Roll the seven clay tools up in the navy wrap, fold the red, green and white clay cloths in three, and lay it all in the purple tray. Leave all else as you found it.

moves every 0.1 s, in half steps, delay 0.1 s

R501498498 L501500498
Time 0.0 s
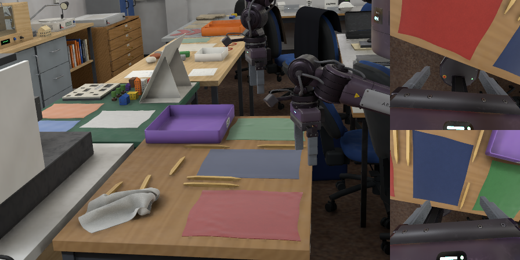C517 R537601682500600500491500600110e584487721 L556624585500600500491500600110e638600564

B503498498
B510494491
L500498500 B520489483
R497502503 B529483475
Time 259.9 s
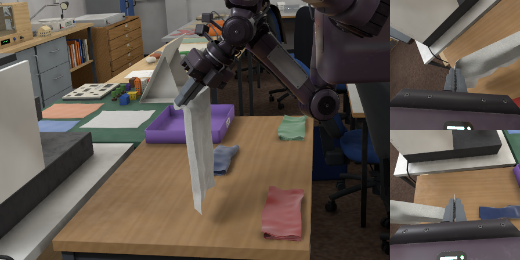C517 R490580612434574513520501598003e575602632 L481580565435575513566547559002e516499489

hold
R504500500 L506500499
R508502499 L510502499
R516508498502500500500 L516508498
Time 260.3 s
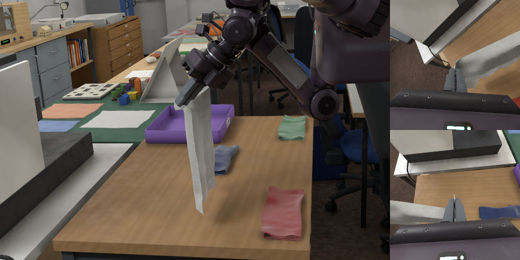C517 R491580611434574513520501598003e575602632 L481580565435575513566547559002e516499489

R522512498502498498500 L524512496
R524518500 L528518495498500498500
R522526498500500498500 L526524495
R508532501 L512530499
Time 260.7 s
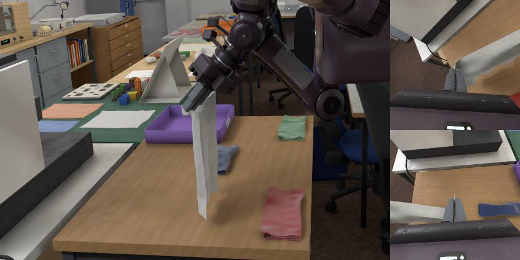C517 R495584611435575513519500598003e580602636 L486585563435575513566547559002e515501491

R492536505500500496500 L494536503498500498500
R479540506 L479540506
R469542507500500498500e485498528 L471542507500500498500
R467544509500500496500 L469542507502500496500e497528488
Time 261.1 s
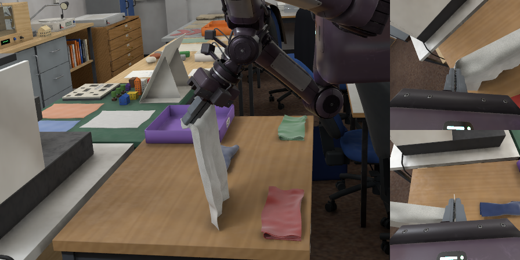C517 R492592611437576513520499598003e580602641 L483592564436576512567546558002e512505492

R467544507 L467542507504500496500e499526488
R467542507500500496500 L467542507504500496500e497526492
R465542510499500494500 L465542508502500496500
R463544510497500494500 L463542508503500494500
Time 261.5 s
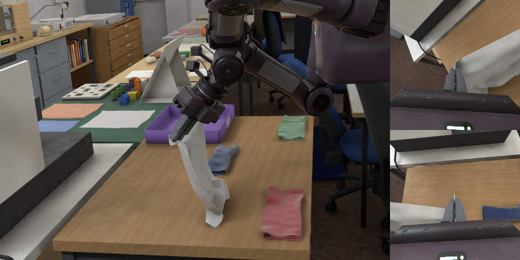C517 R483602613439578513520499598003e575601648 L475602566439578513568543560002e511511491

R463544510498500496500 L463542508503500494500
R465542510500498496500 L465542508504500496500
R465542510500498496500 L465542510504500496500
R465542508498500496500 L465540510503500494500e489518515
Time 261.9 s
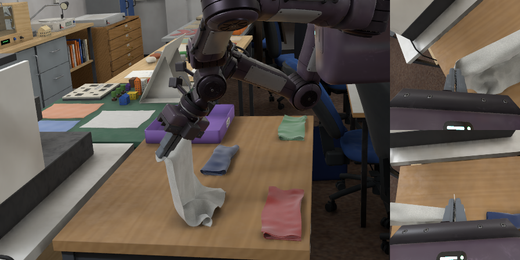C517 R474614615443581512519499598003e565597658 L465614568443581515570538561002e509519491

R463542508497500494500 L465542508503500494500e488516519
R463544508 L463542508504498496500
R465544508500500496500 L465542508503498494500
R467540509499500494500 L467538507503500494500
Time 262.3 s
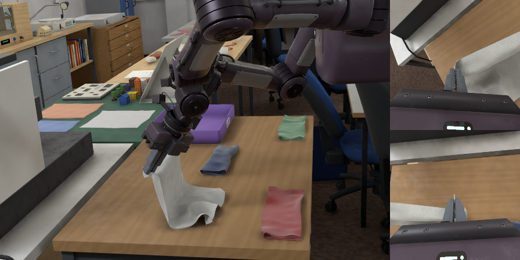C517 R466622617445583512520499598003e559592665 L458622569446583516571534562002e507522495

R469538507497498492500 L469538507503500494500
R471538507497498492500 L471538507503498492500
R470536505497500492500e465482496 L471536507505498489500
R470536505499500492500 L470536505505498489500
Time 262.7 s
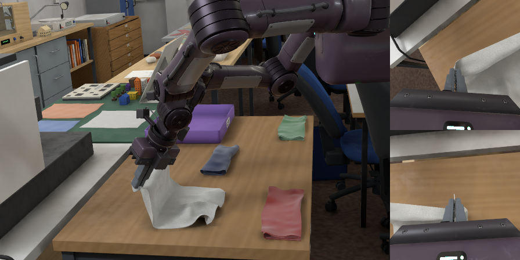C517 R458632619450586510520500598003e553589667 L450631571451586518572528564002e505528499

R470536505499500492500 L470536505503498490500
R471536507497500490500 L471536507503498490500e490524537
R471534507497498492500 L472534505505498489500e492524535
R473534507499498492500 L472532505503498492500e494528535
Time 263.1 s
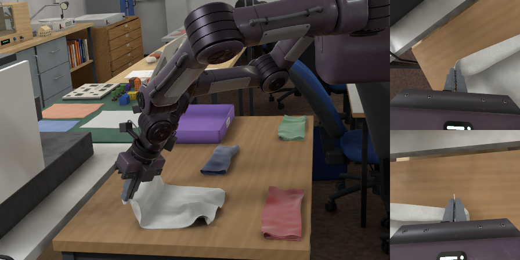C517 R450641620457590509519500598003e545585663 L442641572460589520573518566002e503534506

R473532507499500492500 L474530505503498492500e494532537
R474526505497500494500 L476526504503496492500e496528537
R477522506497500494500 L478522504503496492500e498526536
R478520504499500494500 L478518504503496492500e500526536
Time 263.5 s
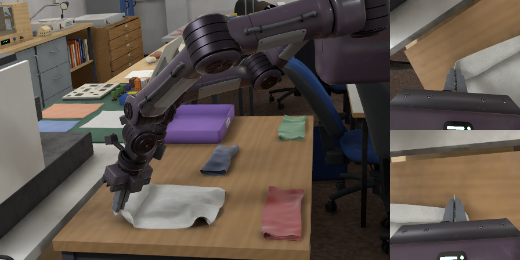C517 R443648621463592507519500598003e539582659 L436647574465591521573512568002e502540513

R478518504499500494500 L480518504503496494500e500528536
R480516504500500496500 L480516504503498494500e500524540
R483512506500500496500 L482512504
R486508505 L486508503502498498500
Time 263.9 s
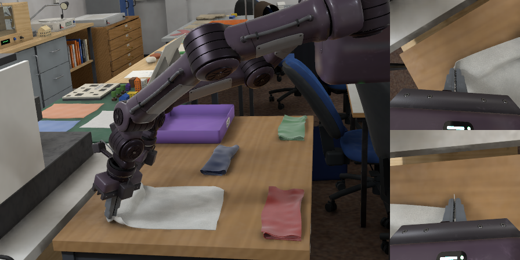C517 R438652622466594507519499598003e533578654 L431651575469592523572507569002e502544520

R492504503 L492506501
L496500500
R502500502
R502500500
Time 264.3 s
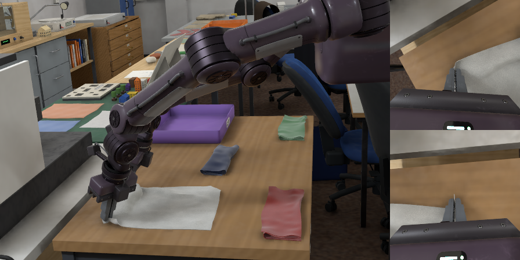C517 R437653623467594507519499598003e532577653 L429652575470592523571506570002e502546522

hold
R502498500
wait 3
L502498498
R504498498
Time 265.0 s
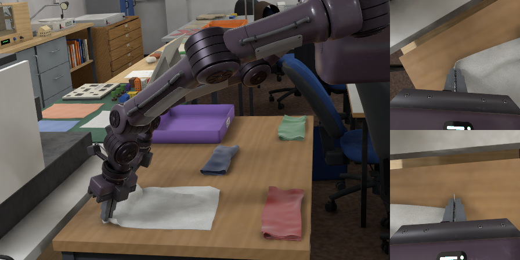C517 R437653623467594507519499598003e532577653 L429653575470592523571506570002e502546522

hold
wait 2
R502498502
R498498502500500502500 L502498498
R492496503500500504500
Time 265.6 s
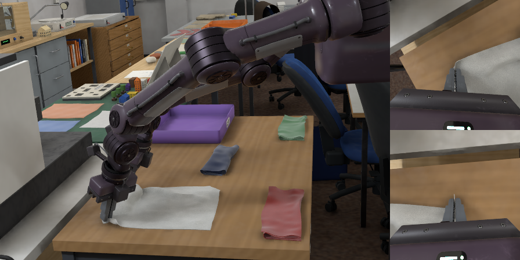C517 R437653622467594507519499598003e532577653 L429653575470592523571506570002e502546522

R488496505501500506500 L500498498
R483498508501500508500 L498498498500500502500
R479498508501500508500 L498498498
R477496508503500508500 L498498498500500502500
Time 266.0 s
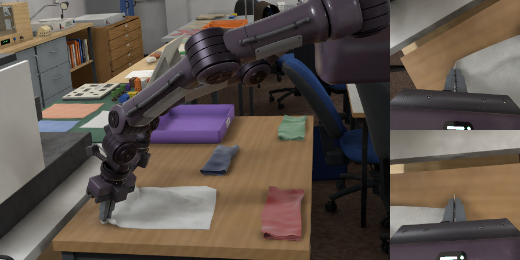C517 R433653623463592507519500598003e532577653 L428653575469592523571506570002e502546523

R477496506503500510500 L496498498502500502500
R479496506501500510500 L496498498
R479496508501500510500 L498496496500500502500
R483496508501502508500 L498496498
